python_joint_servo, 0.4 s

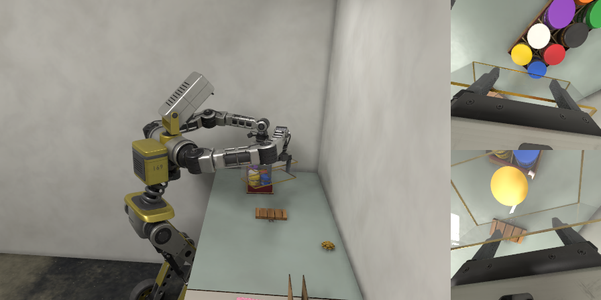R joints 105 44 -101 85 100 -90 -46, 504 -245 171, 0 0 -100, 100 -6 0, 104. L joints 104 -15 -108 40 116 -87 -40, 513 -95 170, 0 0 -100, 100 -6 0, 105. Torso joints 319. Base. Camera -701 -1527 938, 53 77 -35, 83 -56 2
right.servo_j([1.830, 0.770, -1.771, 1.492, 1.750, -1.567, -0.810])
right.gripper.move(0.104)
left.servo_j([1.820, -0.269, -1.889, 0.706, 2.021, -1.513, -0.706])
left.gripper.move(0.105)
torso.move(0.319)
base.move(0.000, 0.000, 0.000)

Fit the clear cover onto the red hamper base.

right.servo_j([1.831, 0.768, -1.770, 1.494, 1.752, -1.567, -0.809])
left.servo_j([1.821, -0.273, -1.888, 0.703, 2.023, -1.513, -0.704])
left.gripper.move(0.104)
base.move(0.000, 0.000, 0.031)
